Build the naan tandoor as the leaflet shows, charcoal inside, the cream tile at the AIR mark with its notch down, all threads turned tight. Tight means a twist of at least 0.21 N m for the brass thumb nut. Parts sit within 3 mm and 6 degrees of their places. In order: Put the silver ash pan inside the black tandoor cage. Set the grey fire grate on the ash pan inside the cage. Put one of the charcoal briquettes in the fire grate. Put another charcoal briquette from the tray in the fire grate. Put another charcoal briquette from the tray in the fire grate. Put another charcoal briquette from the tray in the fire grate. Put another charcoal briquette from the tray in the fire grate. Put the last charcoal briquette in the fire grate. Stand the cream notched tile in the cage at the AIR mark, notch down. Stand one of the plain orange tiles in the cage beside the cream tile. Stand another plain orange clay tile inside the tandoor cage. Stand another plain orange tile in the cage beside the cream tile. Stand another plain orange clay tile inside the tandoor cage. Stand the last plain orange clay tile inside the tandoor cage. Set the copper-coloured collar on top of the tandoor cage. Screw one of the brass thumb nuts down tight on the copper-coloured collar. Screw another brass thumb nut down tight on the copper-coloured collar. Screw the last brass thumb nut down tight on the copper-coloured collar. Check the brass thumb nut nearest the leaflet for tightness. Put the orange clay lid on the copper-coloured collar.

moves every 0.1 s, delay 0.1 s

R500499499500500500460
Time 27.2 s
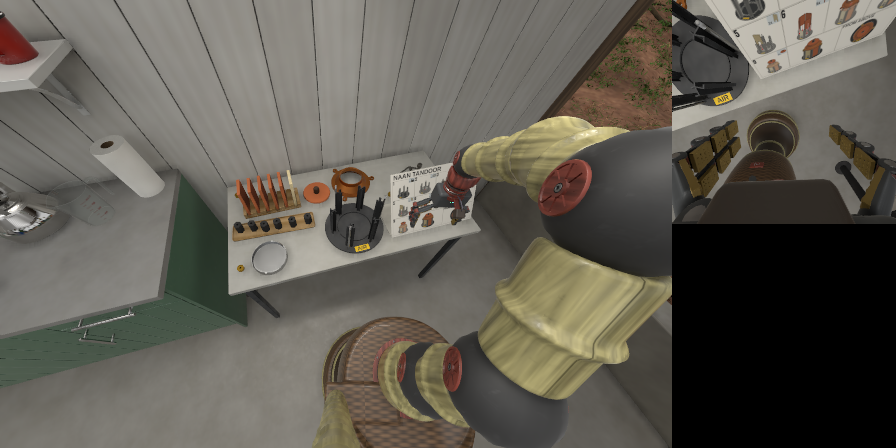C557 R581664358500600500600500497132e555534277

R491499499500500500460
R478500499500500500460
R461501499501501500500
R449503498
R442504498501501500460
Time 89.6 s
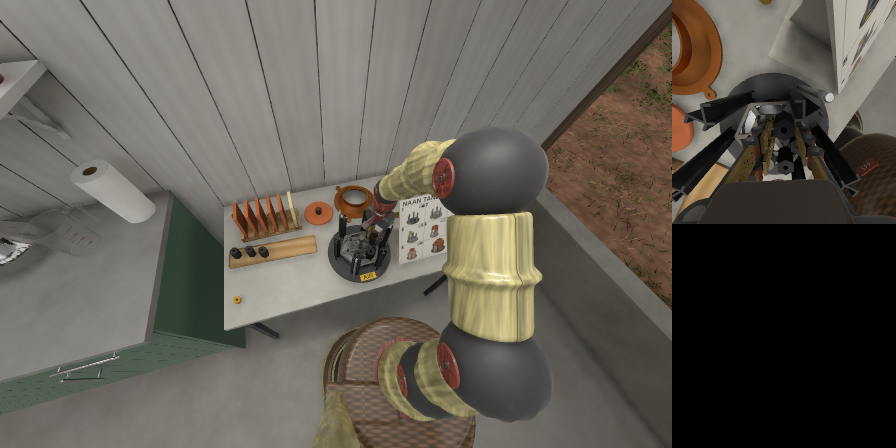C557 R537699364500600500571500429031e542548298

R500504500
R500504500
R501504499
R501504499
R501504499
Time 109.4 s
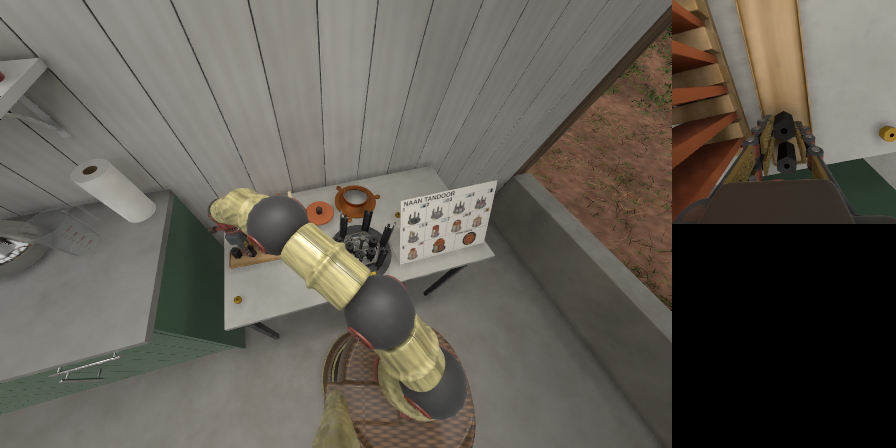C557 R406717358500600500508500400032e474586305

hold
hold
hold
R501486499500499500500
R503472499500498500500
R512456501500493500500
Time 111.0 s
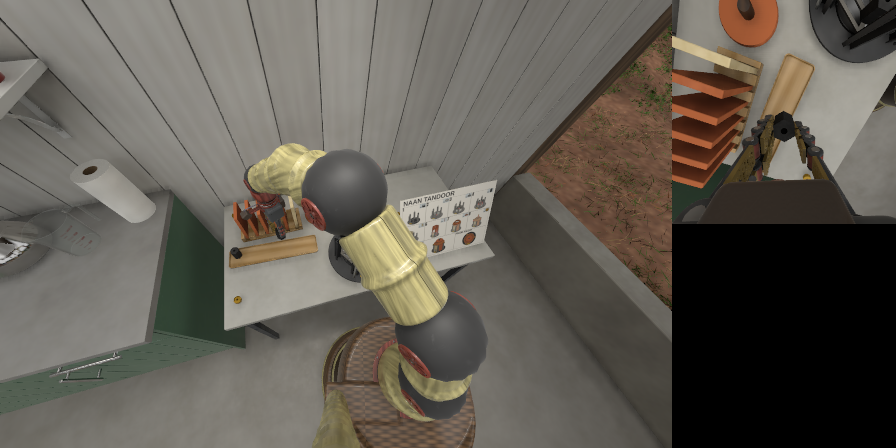C557 R448683363499600500567501426031e505553297

R550485506500479499500
R550485505500479498500
R550485505500479498500
R550485505500479499500
R550485505499480499500
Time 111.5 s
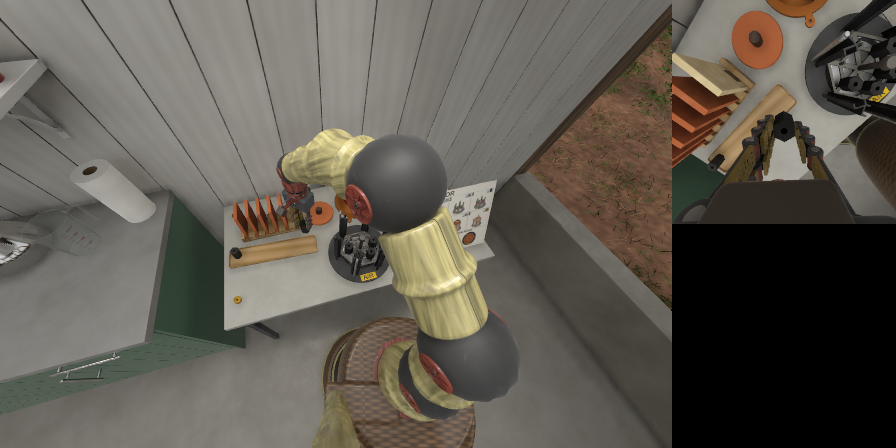C557 R473676366499600500589500455031e518546293

R551485505500480499500
R552485506500479499500
R553486506500479499500
R555487506500480499500
R557490506500480499500
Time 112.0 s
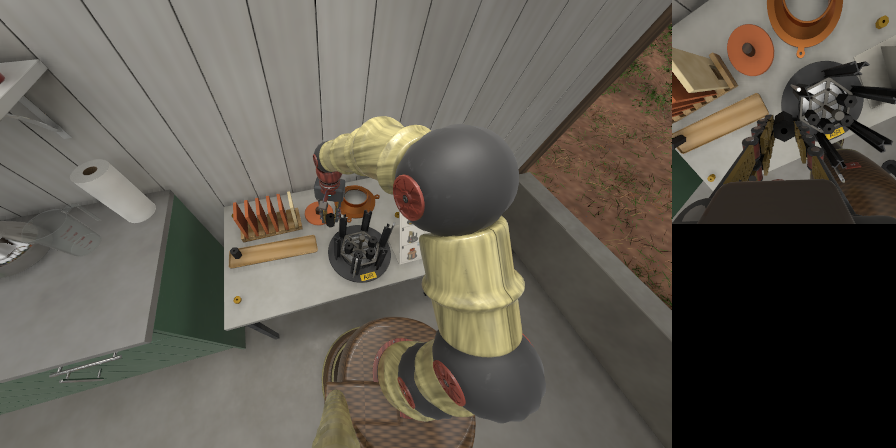C557 R498670370500600499599500488031e530541289

R558493506500480499500
R559500506500480499500
R556510506500482499500
R542528504500485499500
R525544503500489499500
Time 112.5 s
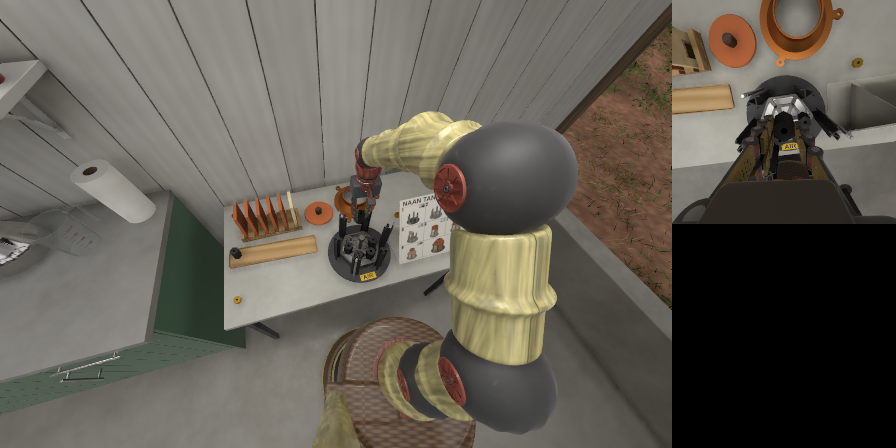C557 R524673373499600499598501520031e538541291

R511554500500494499500
R503554500
R501544498
R500532498501500500500
R501515499
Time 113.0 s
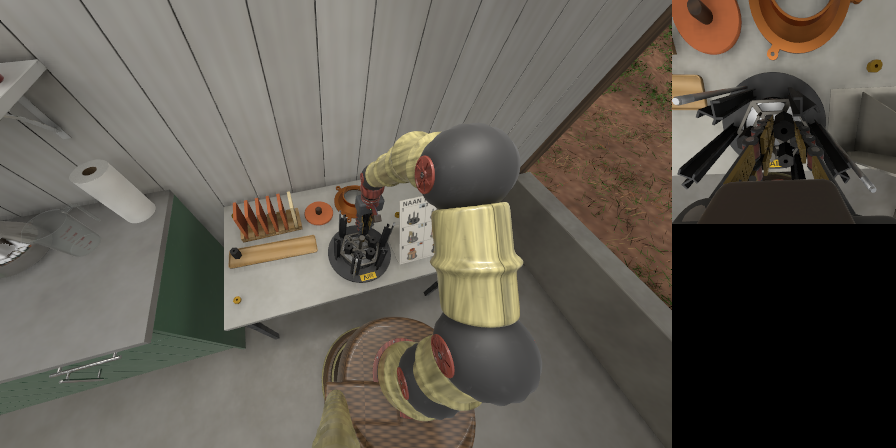C557 R527697373501600499597500526031e538550302

R501505499
hold
hold
hold
R500500499
R499502500
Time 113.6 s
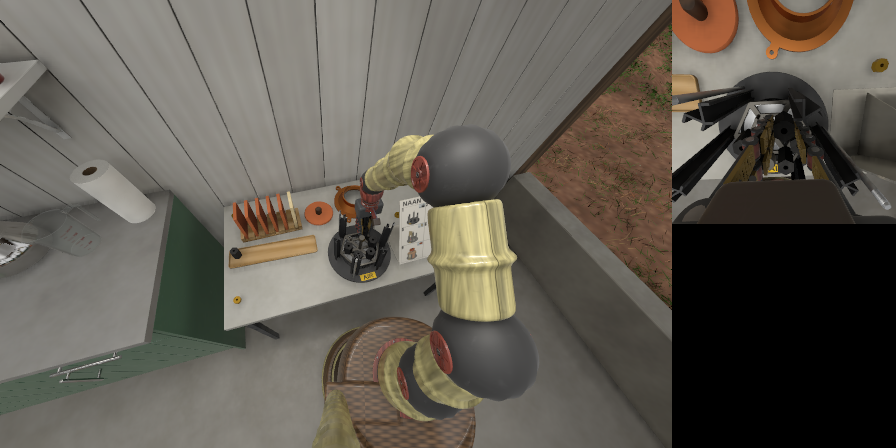C557 R527698373501600499597500526031e538551304

R499503500
R500504500
R501504499
R501505498
R501505499
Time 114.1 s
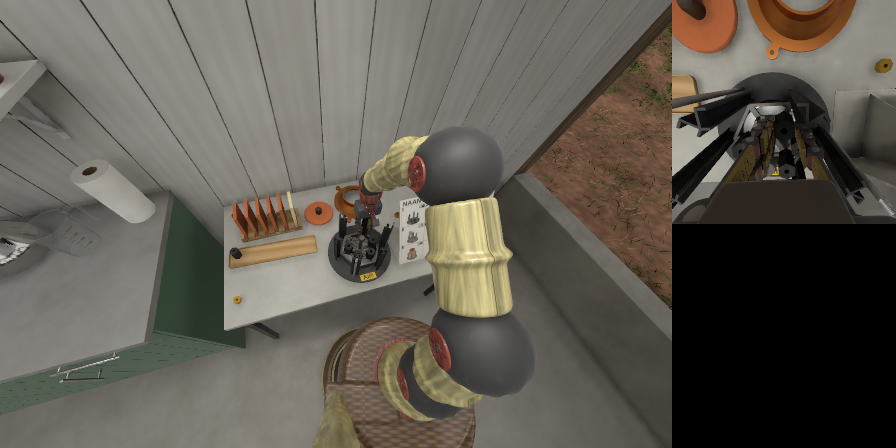C557 R527701373501600499597500526031e537553306

R501505499
R501504499
R501503499
R501503499
R501504499
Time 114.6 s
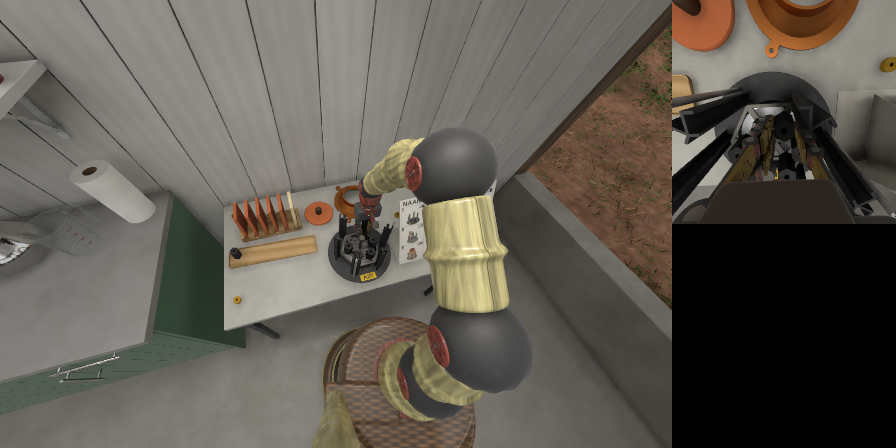C557 R527704373501600499597500526031e537554307

R501505499
R501505499
R501503499
R501498499
hold
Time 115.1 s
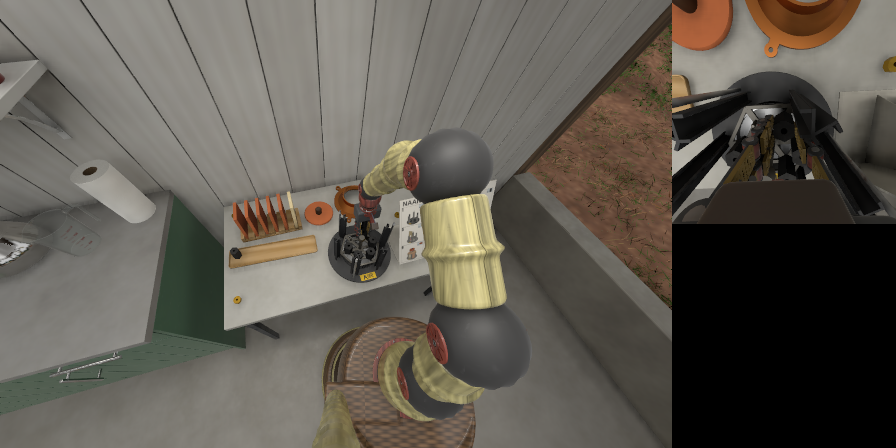C557 R527706374501600499597500526031e537555309

hold
hold
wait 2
R500498499500500500511
hold
hold
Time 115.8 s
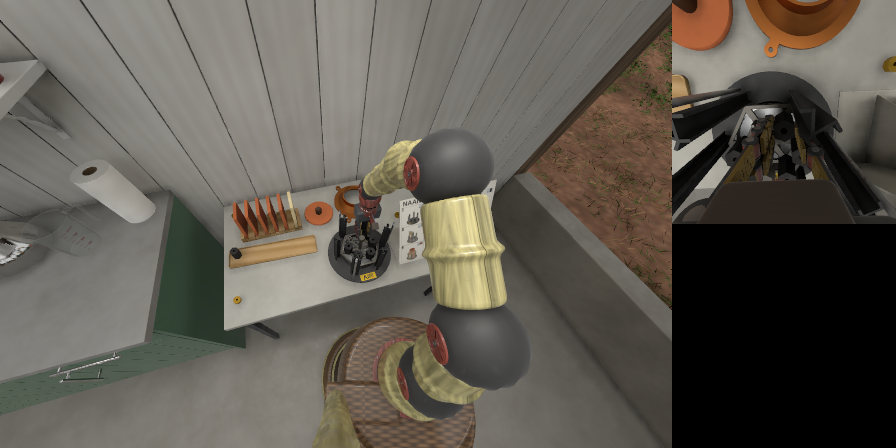C557 R527706373501600499597500526031e537555308

hold
hold
hold
hold
R501499499
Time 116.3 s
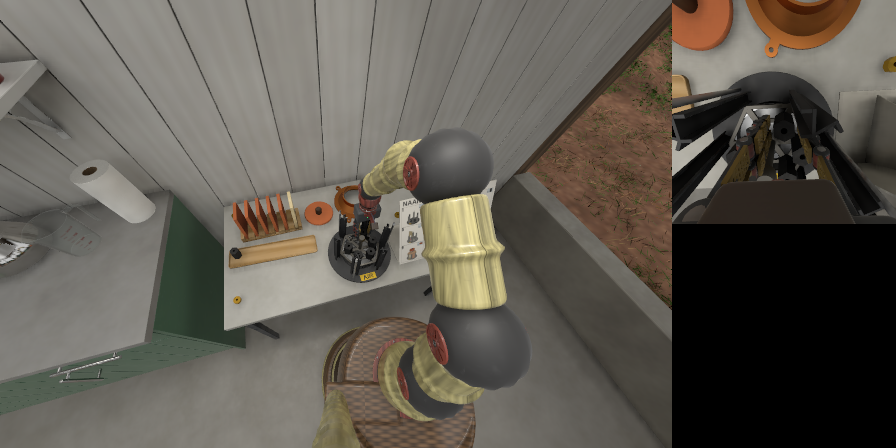C557 R527706373501600499597500526043e537555308

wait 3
R501486499
R501472499
R501455499
R501447499
R501442500
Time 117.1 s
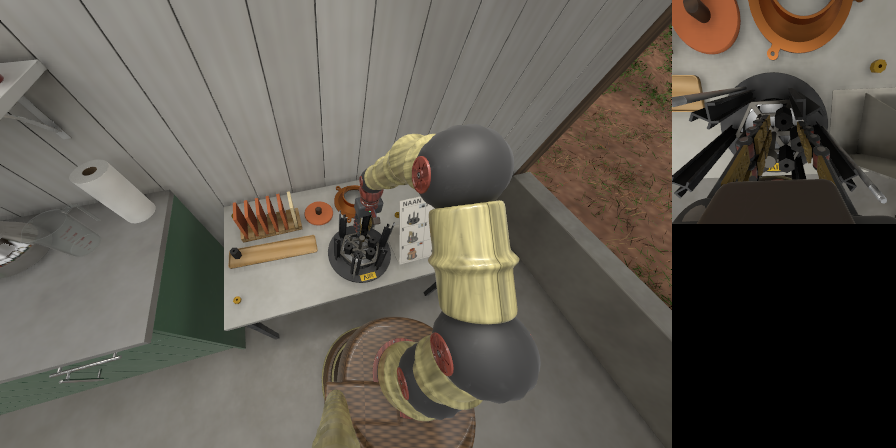C557 R527691373501600500597500526043e538548300

R501442500
R501447499
R501456499
R501473499
hold
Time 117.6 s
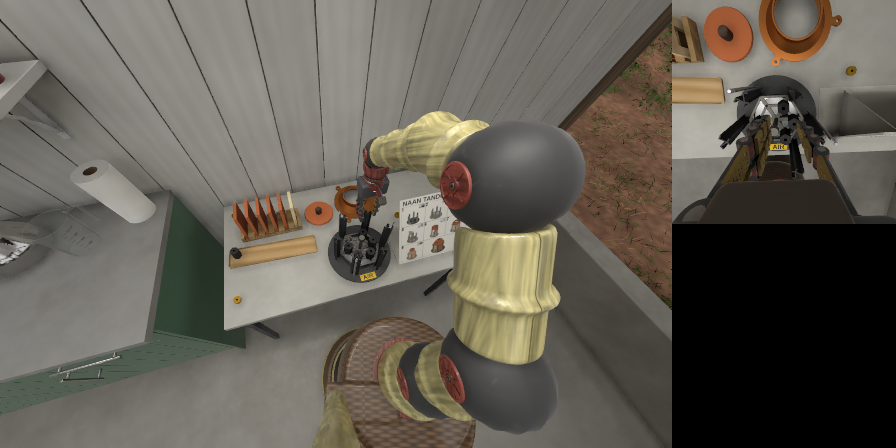C557 R527668373501600500597500526043e540540288

hold
hold
hold
B500503500
R501498499 B499511500
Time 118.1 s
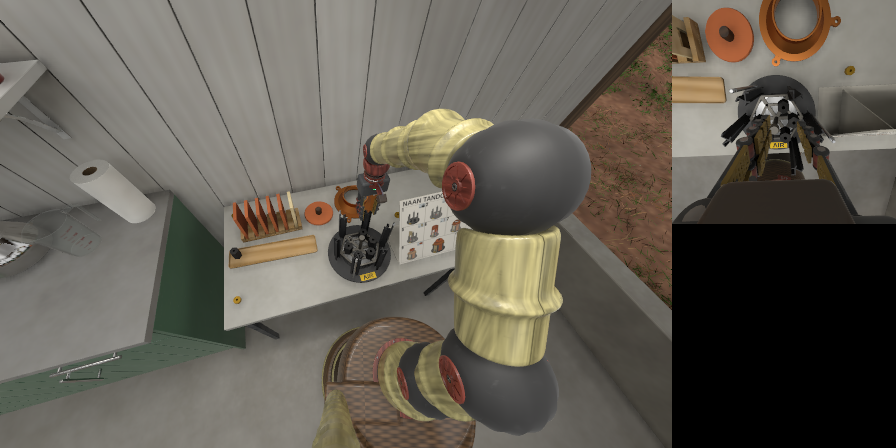C557 R527668373501600499597500526043e539540288

B498523500
B497536500
B496546500
B495553500
B495557500
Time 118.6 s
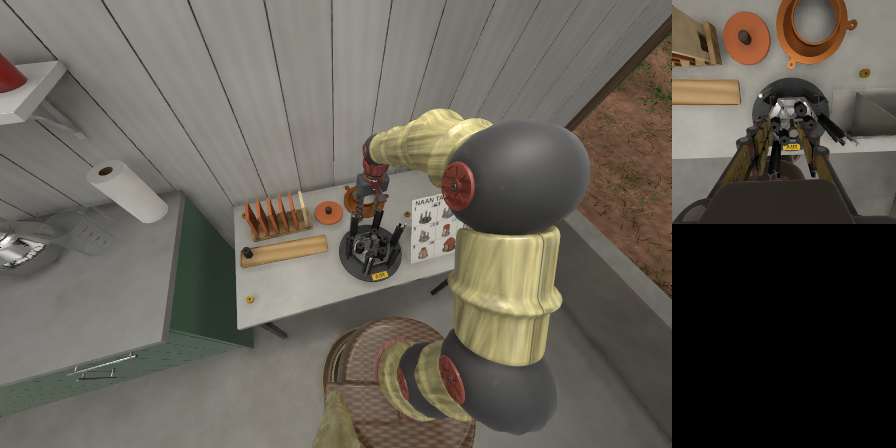C557 R526668373500600499597500526043e539540288

B495558500
B496556500
B496550500
B496541499
B497530500
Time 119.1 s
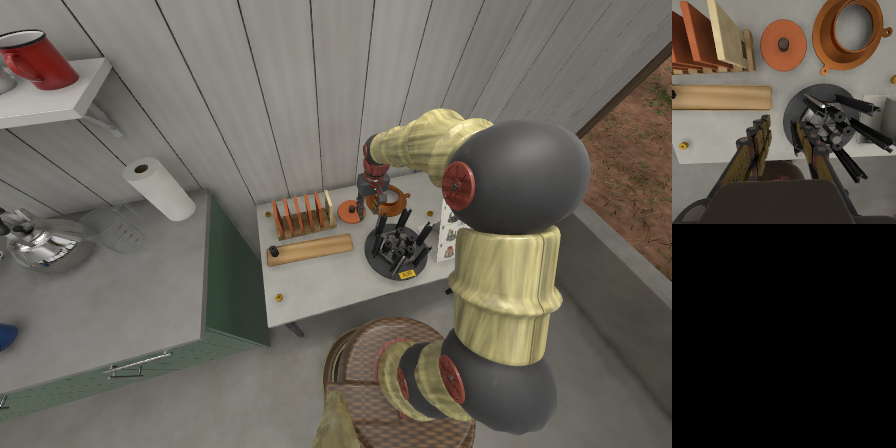C557 R528668373501600499597499526043e541540288

B498518500
hold
hold
hold
hold
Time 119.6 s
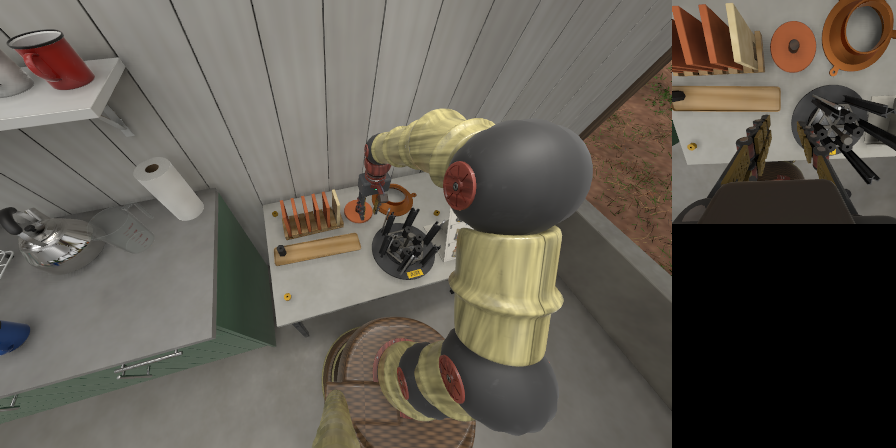C557 R527668373500600499597500526043e540540288

hold
hold
hold
hold
R489502497500499500500
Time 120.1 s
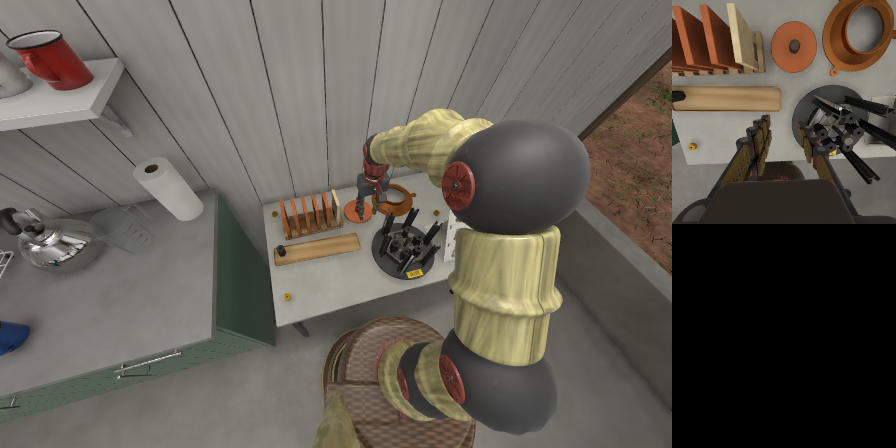C557 R527668373501600499597500526043e540540288

R475506495500498500500
R460510492500497500500
R453512492501496500500
R449513491501496501500
R448514491500495501500
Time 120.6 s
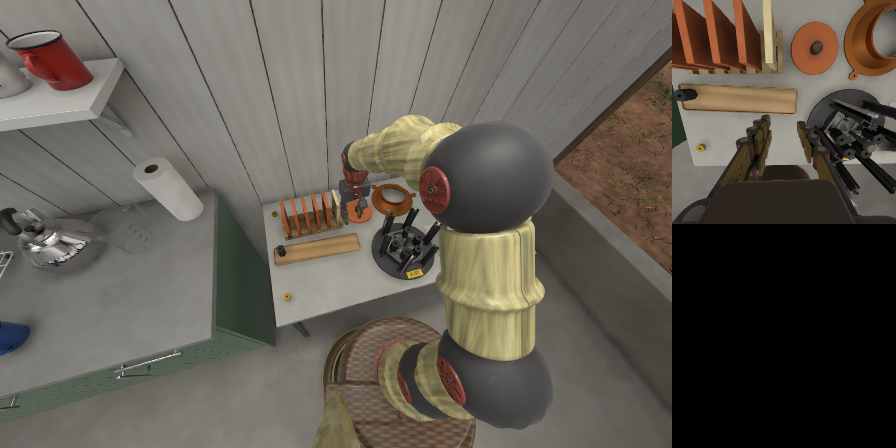C557 R508674370501600500595499531043e532542290

R448513491500495501500
R447514490500495501500
R447514490500495501500
R447514490500494501500
R448514491500494502500
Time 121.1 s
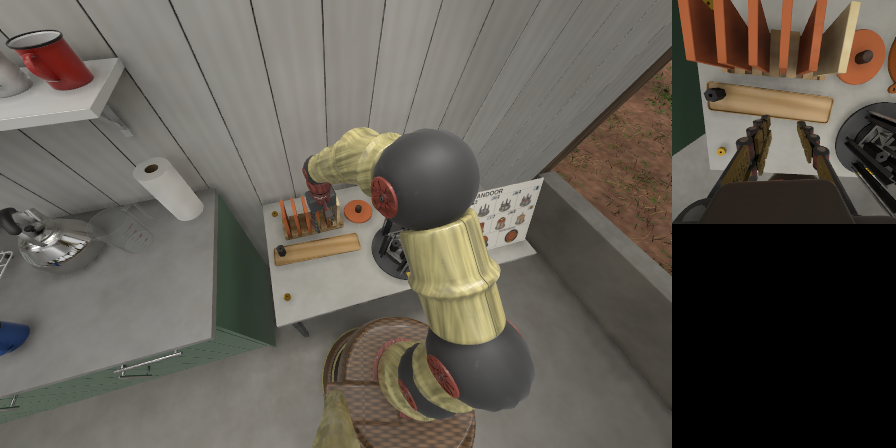C557 R481681366502600499592499539043e520547294

R447514491500495502500
R448514491500495501500
R448515490501495501500
R449519490501495501500
R451522491500495502500
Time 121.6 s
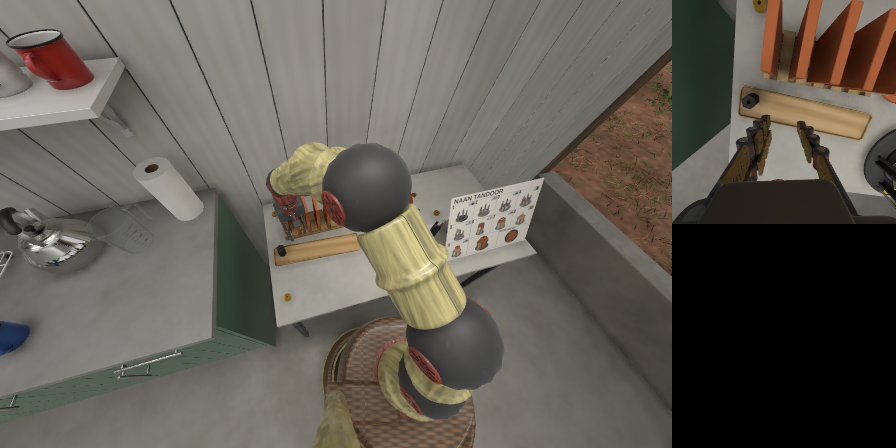C557 R455690362501600500588499547043e505555298

R457528493500495502500
R465531494500496502500
R479530495
R492524498501499501500
R500514499
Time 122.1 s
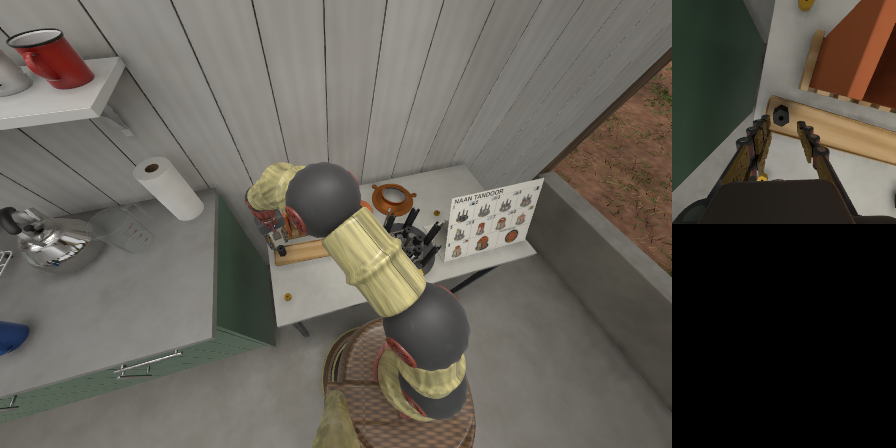C557 R440705360501600500585499552043e494565302

hold
hold
hold
hold
R499508499
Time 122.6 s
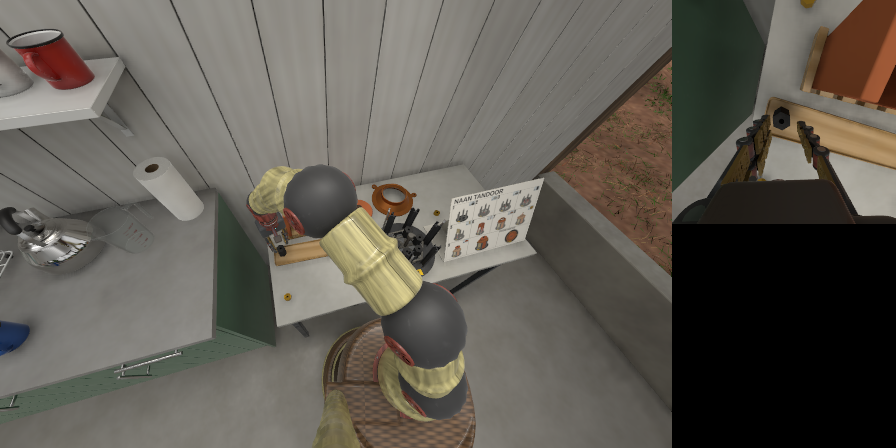C557 R440706360500600500585500552043e494566303

R497518498499499501500
R498524498
R499520499
R501511499
hold
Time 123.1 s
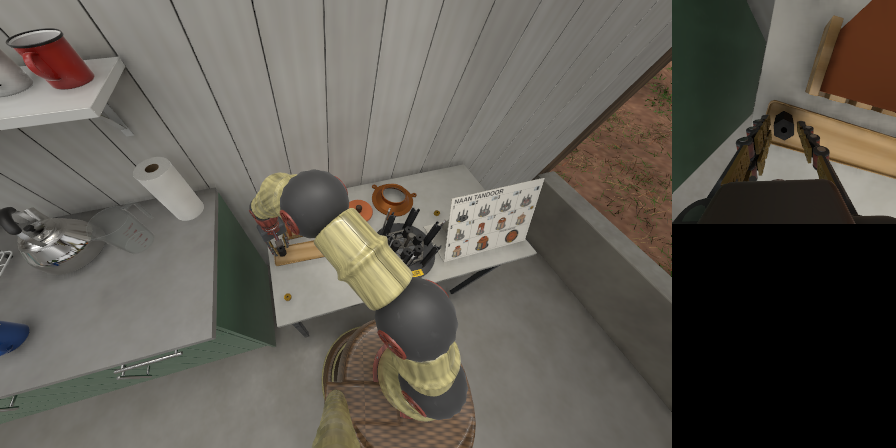C557 R439716359500600499585501553043e491572306

hold
R501498499500500500485
hold
hold
hold
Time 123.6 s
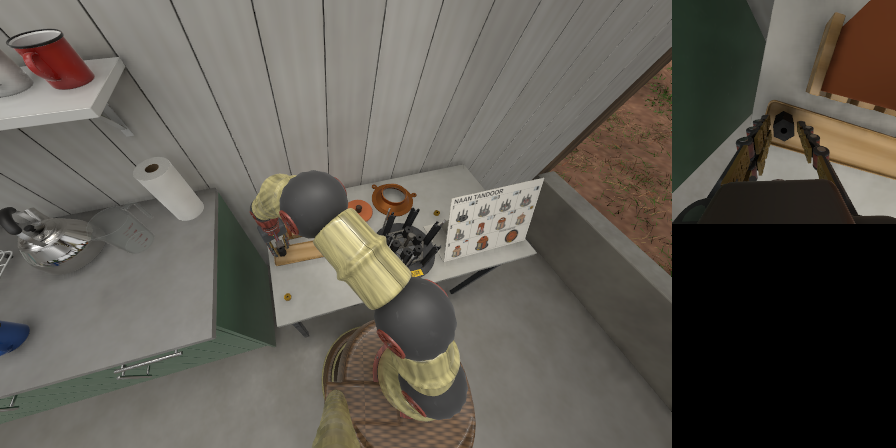C557 R439716359500600499585501553040e491572306

hold
hold
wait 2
R501498499501500500494
hold
hold
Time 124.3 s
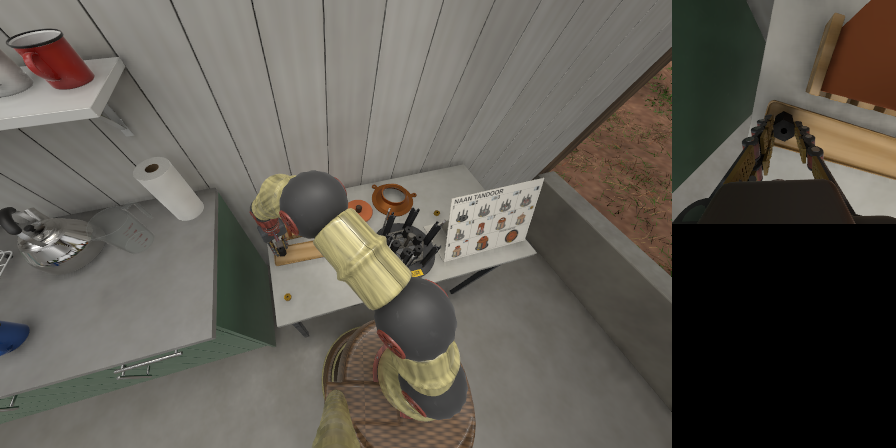C557 R439716359500600500585500553032e491572306

hold
hold
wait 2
R501486499
R504473500
R513459501500501500500
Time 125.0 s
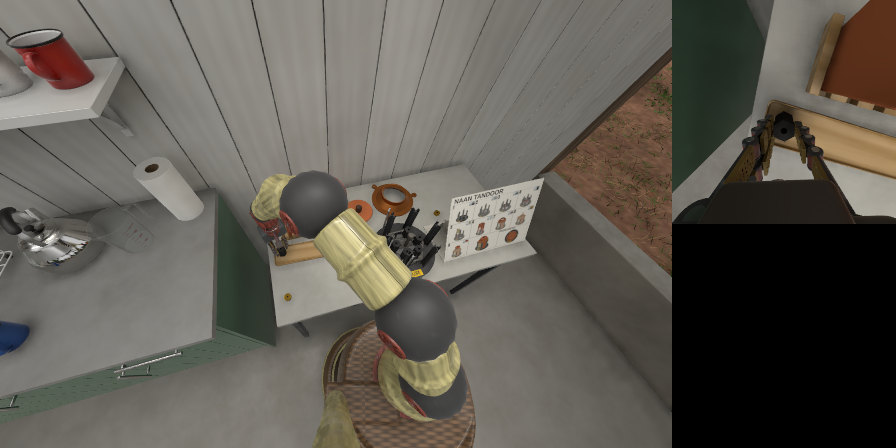C557 R439713359500600500585500553031e492569304

R527455501499502500500
R539457504499503500500
R547463505499503500500
R552471505500503499500
R554474505500504499500
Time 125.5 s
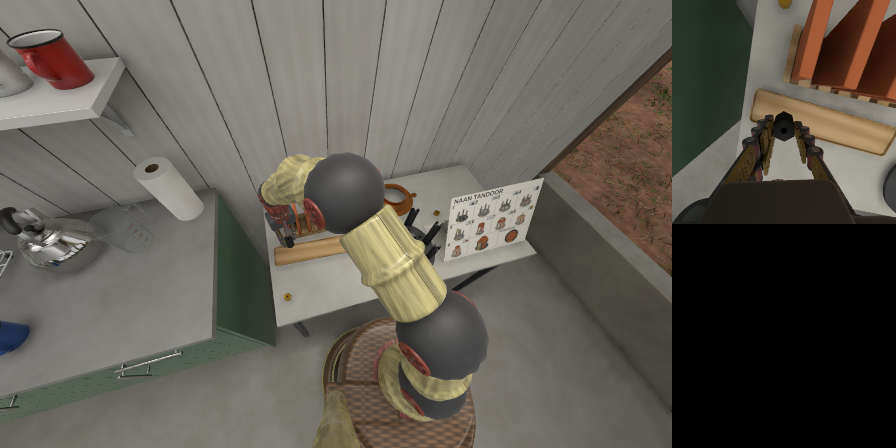C557 R455694361498600499587502550031e507555298

R556476505500504499500
R557477505500504499500
R557479505500504499500
R557480505499504499500
R558480506499504499500
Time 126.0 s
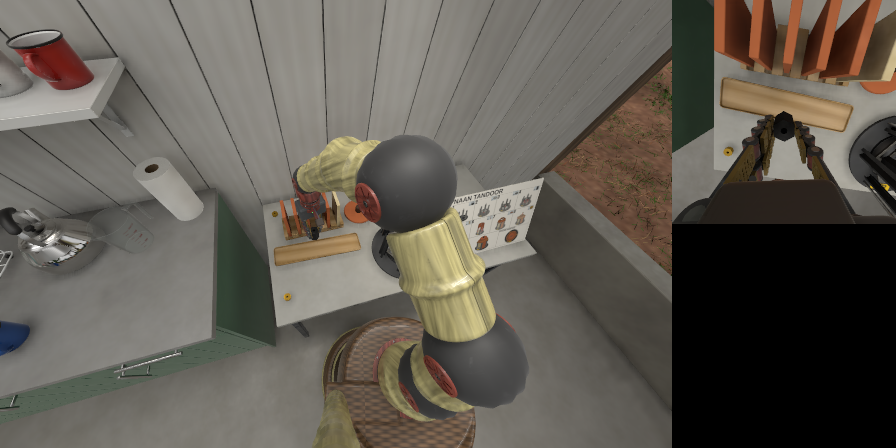C557 R482683364498600500590502544031e523546293

R558480506500504499500
R558480505500504499500
R557480505500504499500
R557479505500504499500
R557479506500504499500
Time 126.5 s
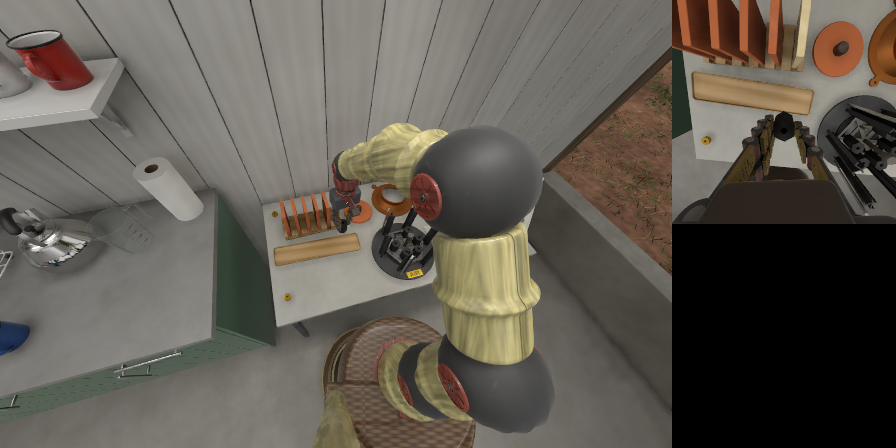C557 R510674367498600499593502538031e535540287

R558480506500504499500
R558481506500504499500
R558482505499504498500
R558483505499504498500
R559487506500503499500
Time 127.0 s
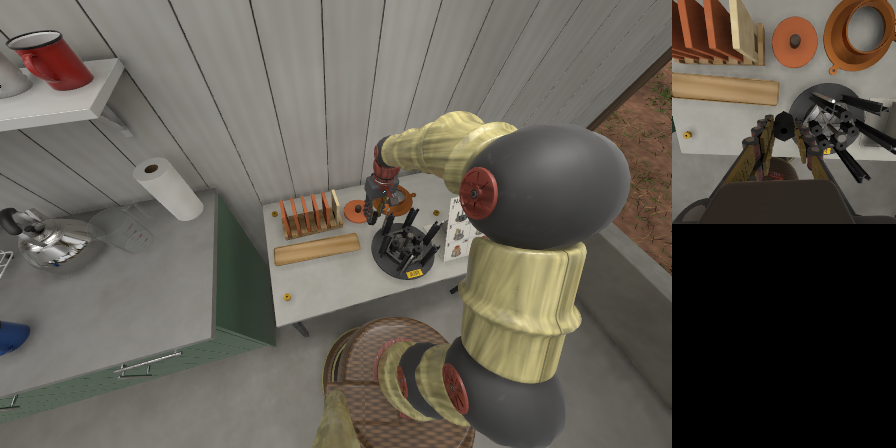C557 R537665370499600499595502531031e545538284

R559493506500503499500
R553509505500503499500
R543526504
R525544502500501499500
R510553500
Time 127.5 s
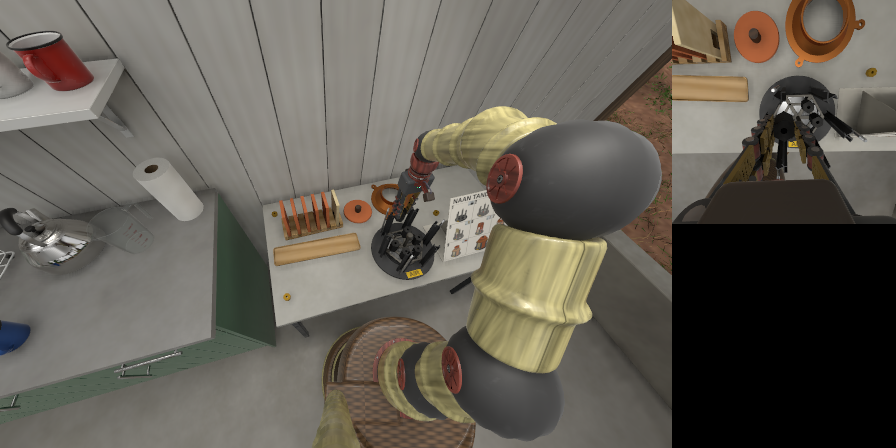C557 R562670373498600499596502527031e552541290

R501557499
R499554498
R500544498
R501532499
R501516499
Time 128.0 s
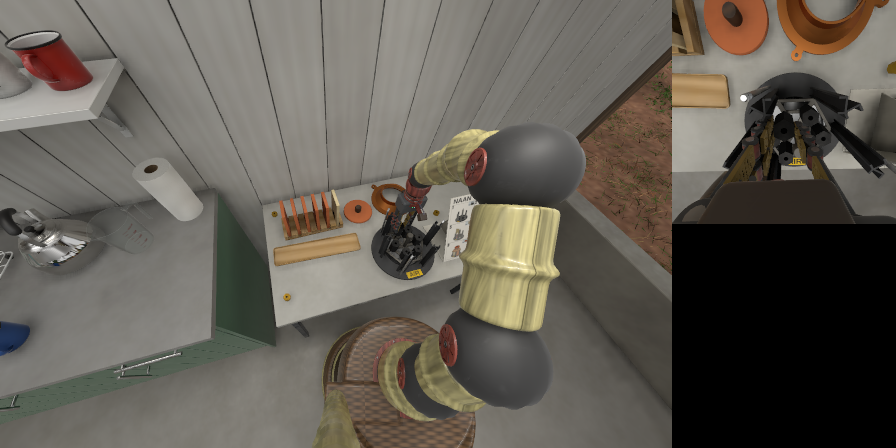C557 R563695372499600498596501527031e554550302

R500505499
hold
hold
hold
hold
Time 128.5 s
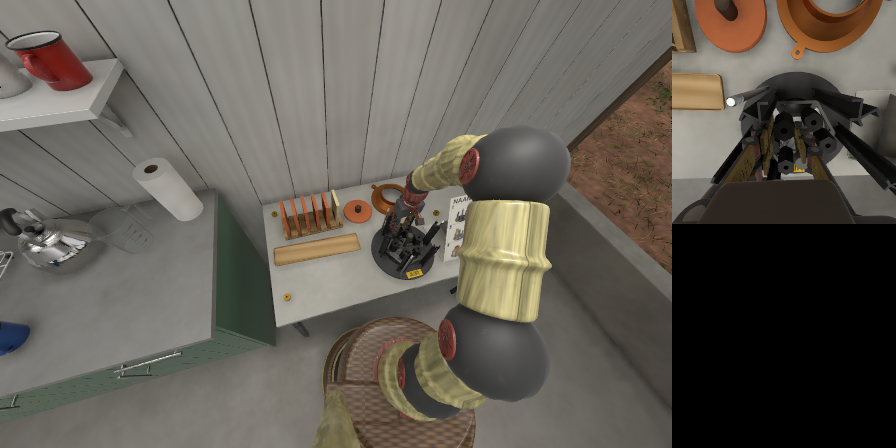C557 R563698373499600499596501527031e554551303

hold
R500499499
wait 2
R500499499500501500500
R500502500
R500504500
R500505499
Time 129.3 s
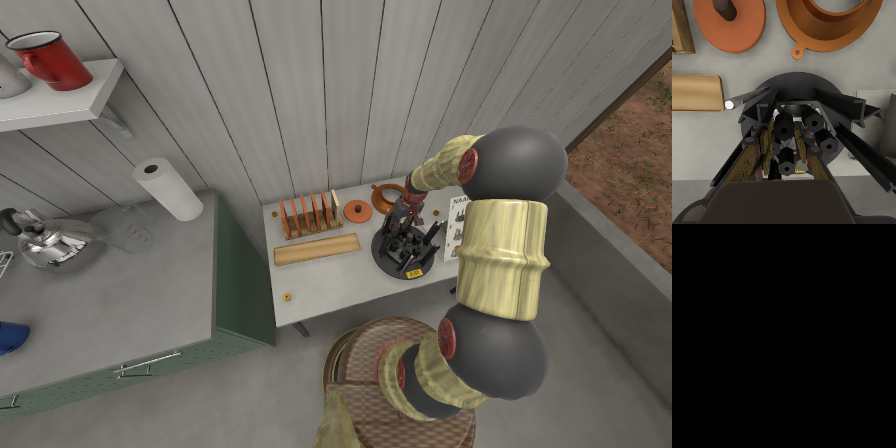C557 R562700373499600499597501526031e554552305

R500504499
R500504498
R500504499
R500504499
R501504499
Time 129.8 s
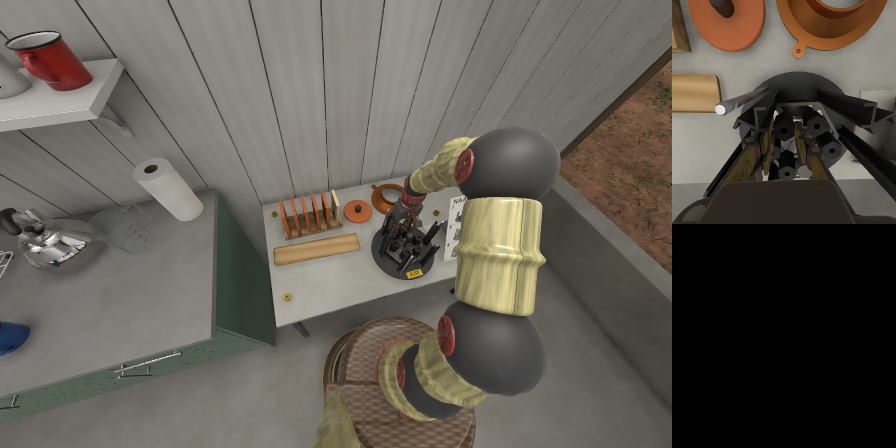C557 R562702373499600499597501526031e554554306

R501504499
R501504499
R500504499
R500504499
R500504499
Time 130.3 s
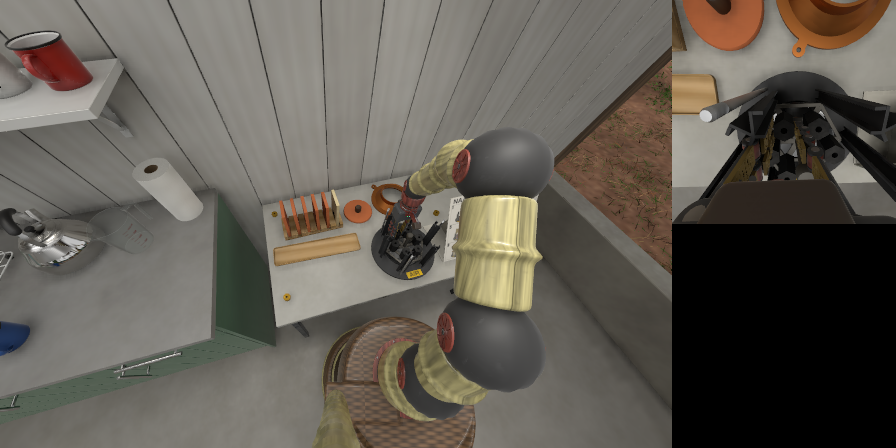C557 R562705373499600499597501526031e554555308

R500498499
hold
hold
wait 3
R500499499500500500510
R500499499500500500506
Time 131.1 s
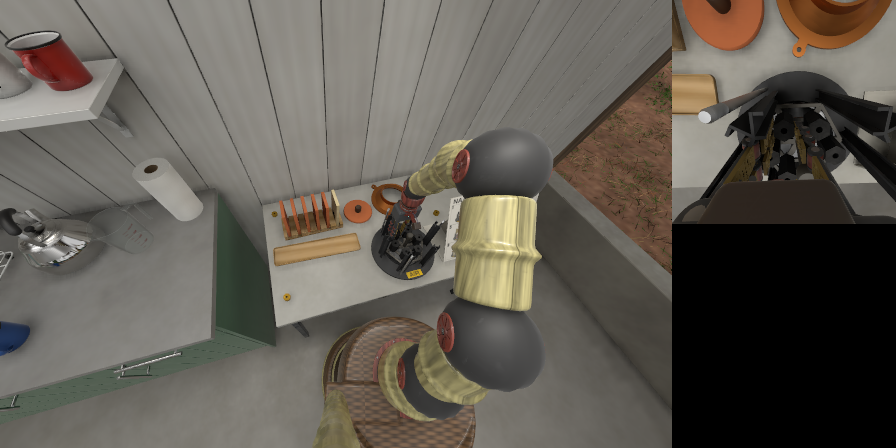C557 R562705373499600499597501526031e554555308

hold
hold
R501498499
hold
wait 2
R500487499
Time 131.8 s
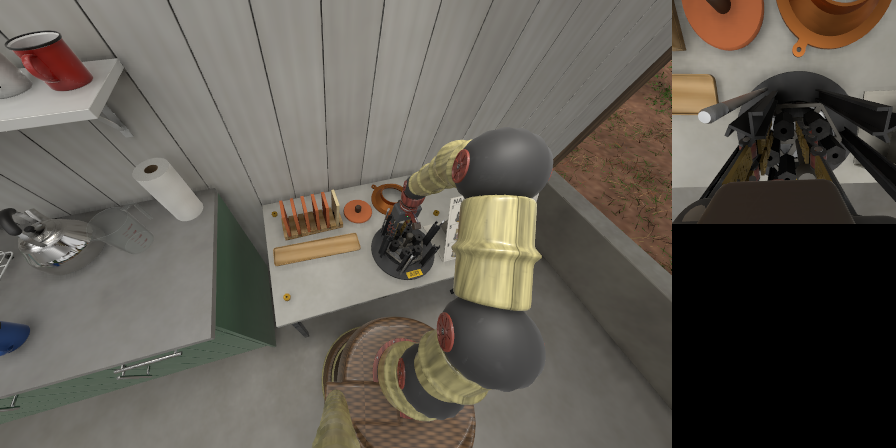C557 R562705373499600499597501526038e554555308

R500475499
R500459500
R501451498500500500492
R501444500
R499444501
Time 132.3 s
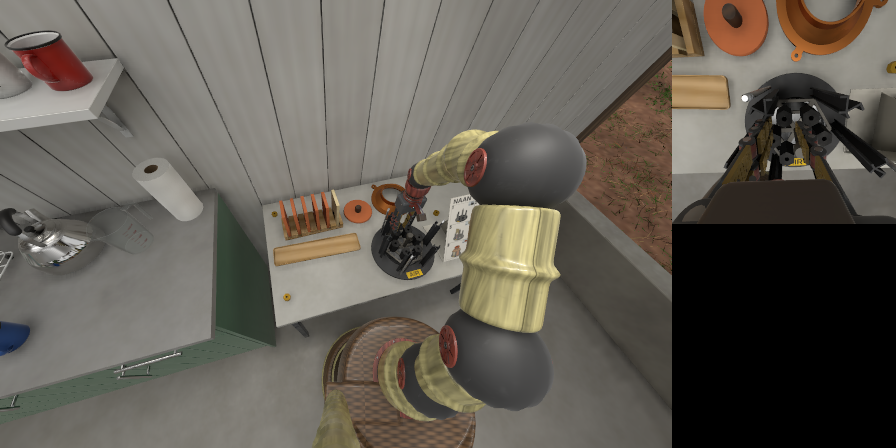C557 R562686373500600499597501526038e553546297

R488450506
R475458512
R462471518
R454483522500500500500
R450492523
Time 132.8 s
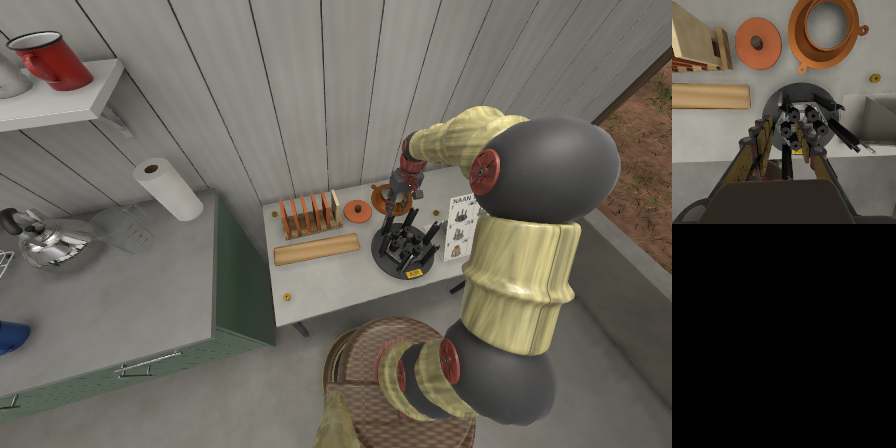C557 R549668380500600499597500526037e547541293

R450495524
R450496523501500501500
R451497524
R451498523
R451499524
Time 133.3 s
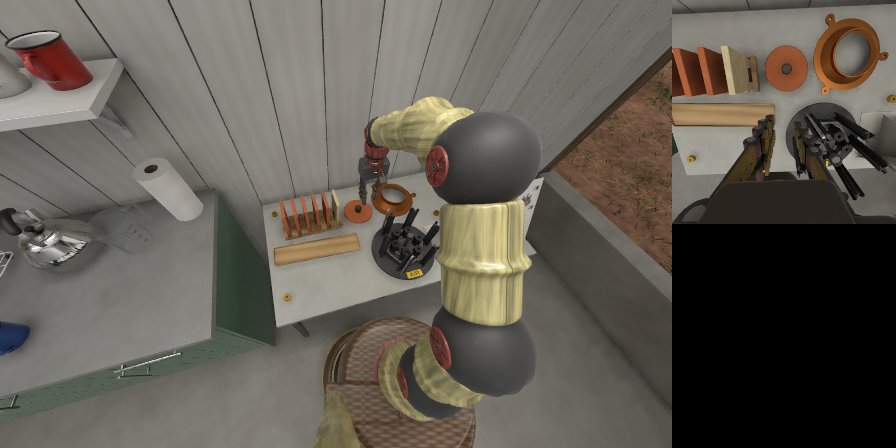C557 R524667392501600499597500526030e538546302

R451501524501501501500
R452505523
R456513521
R462519518
R477523511
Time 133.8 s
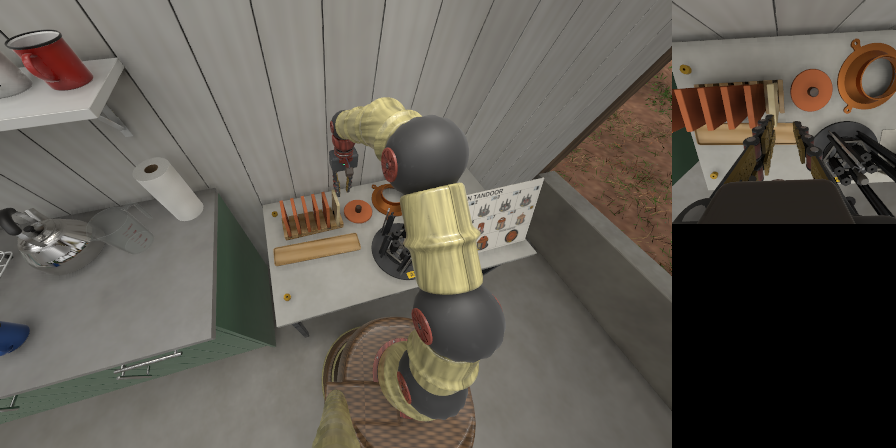C557 R501672403501600499597500525030e527555313

R491522504
R500513499
R502504498
hold
R501499498501500500500
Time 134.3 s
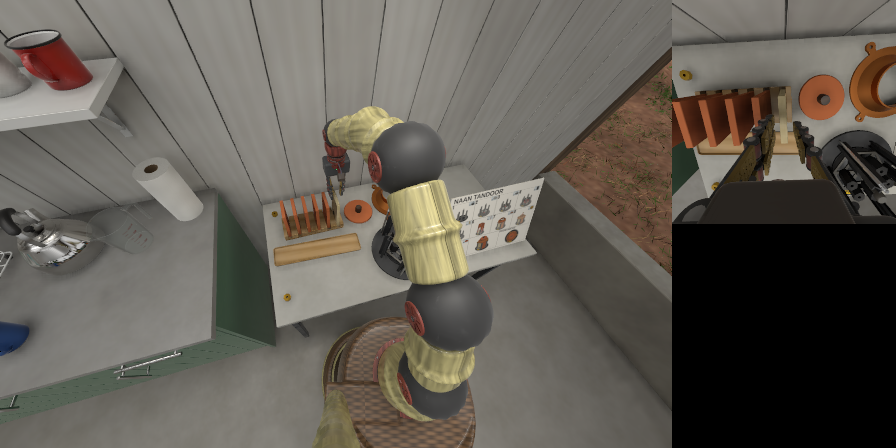C557 R498678404500600500597500525030e525558316

hold
R501498499
R501502500
R500509502501499500500
R499518502502498501500
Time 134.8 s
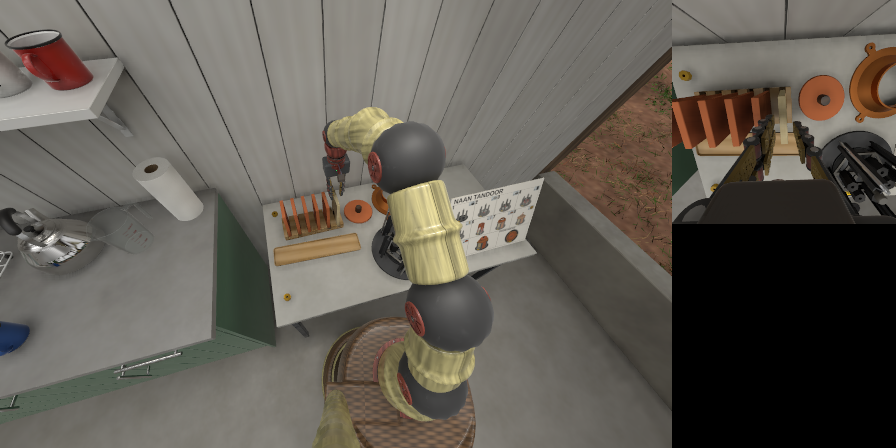C557 R498680405500600501597500525030e525559317

R500523501
R501523499
R501520499
R501512499
R501505498
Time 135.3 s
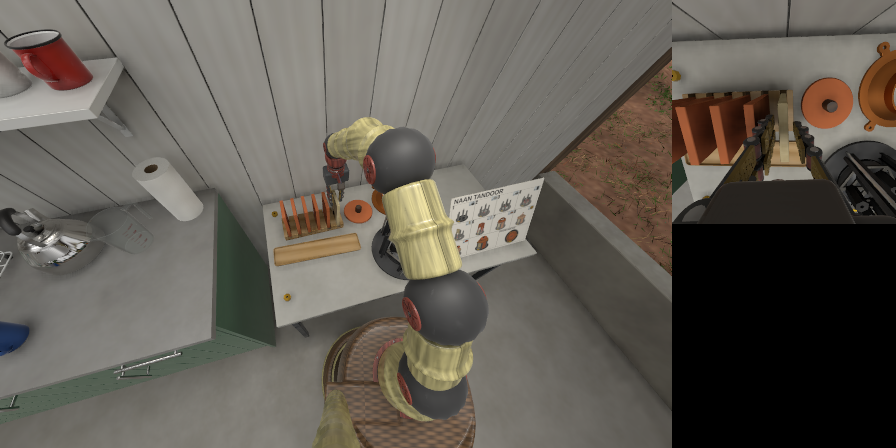C557 R498691405499600502596500527030e524563320

hold
hold
R501498499500500500477
hold
hold
hold
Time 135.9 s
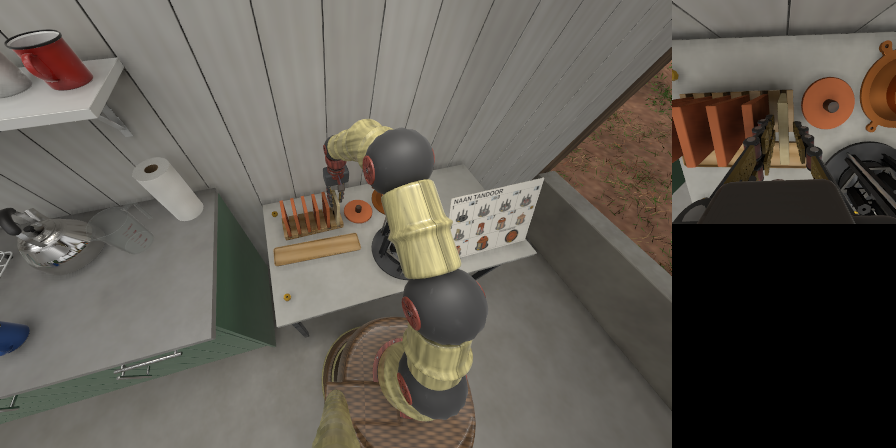C557 R498691405500600502596500527030e524563320

hold
hold
hold
hold
hold
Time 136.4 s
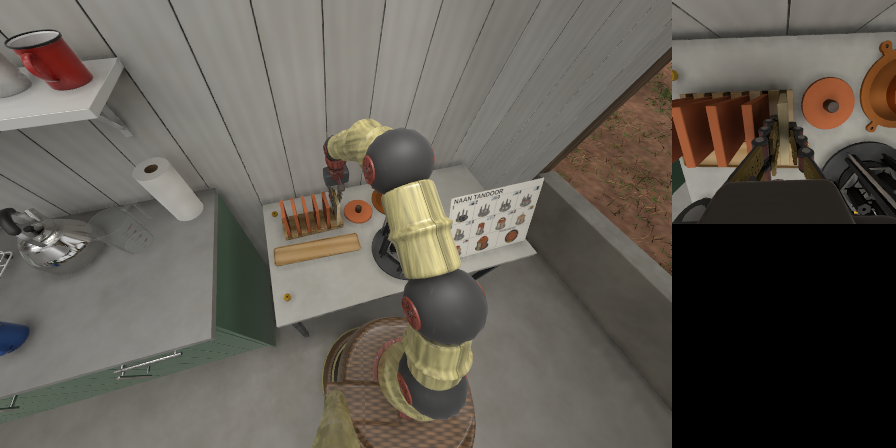C557 R498691405499600502596500527014e524563320

hold
hold
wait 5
R501485499
R502471498
R504453497501497500500
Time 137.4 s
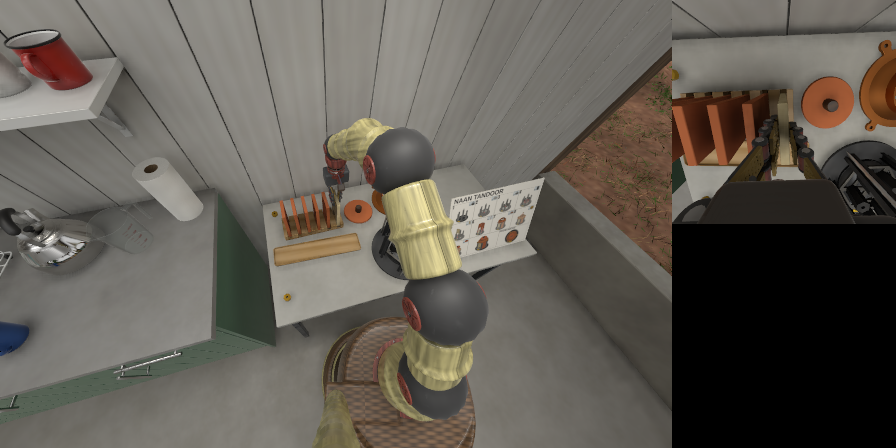C557 R498687405500600502596500527014e525561317

R508445493500493500500
R517445486500487500500
R527452478500483500500
R535460472500481500500
R538464470500480500500
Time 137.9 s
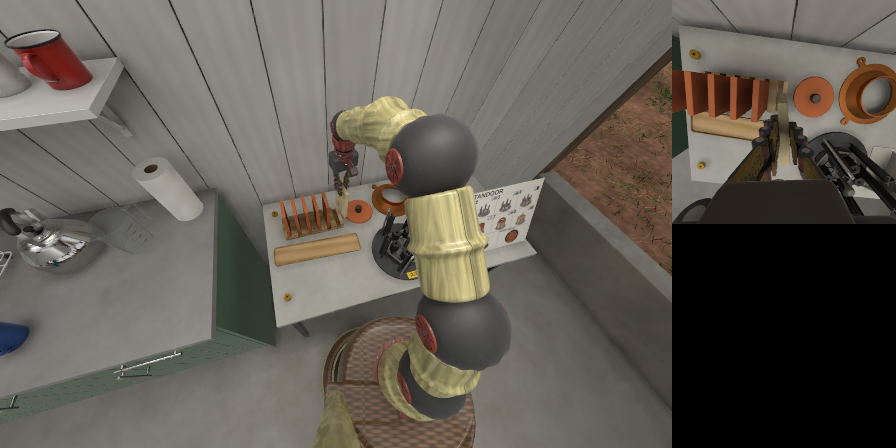C557 R507664397499600503588500547014e532547304

R539470469499479499500
R538474470499479499500
R538478470499479499500
R538479470500480500500
R538480470500480500500
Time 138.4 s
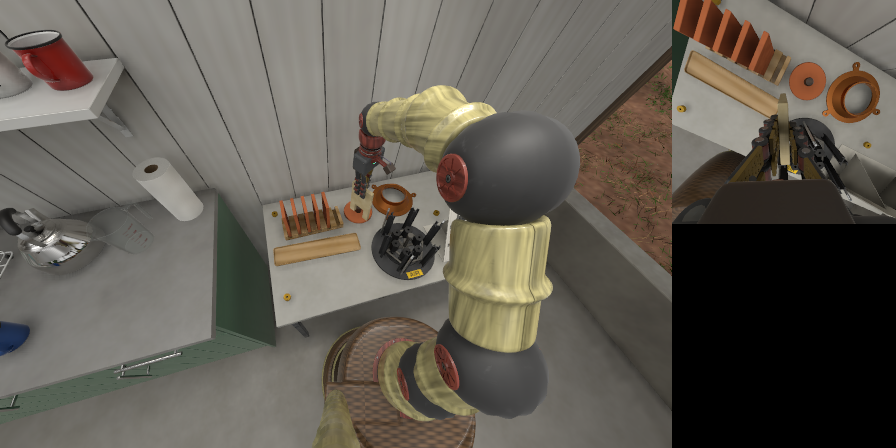C557 R525652383498600502566500575014e540538287

R538480470500479499500
R537481470499479499500
R537482471500479499500
R537482471500479500500
R538482470500479500500
